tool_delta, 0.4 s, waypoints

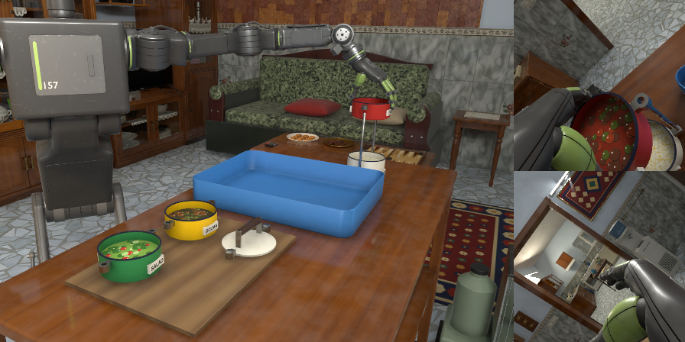R -467 73 715, 96 -14 24, 23 -7 -97, 96, tips 15 -12 123, 21 106 124, 4 106 125, -13 107 122, -28 104 102. L 350 229 1354, 4 99 9, -86 -2 51, 96, tips 16 11 123, 22 -115 118, 4 -112 124, -12 -107 122, -28 -105 101. Base. Camera 459, 1 32 95, 100 -2 0

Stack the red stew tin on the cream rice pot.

R500500500500500500500 L502500515500500500498t497475502i498523507m502524502r501504501l500500500 B500500500
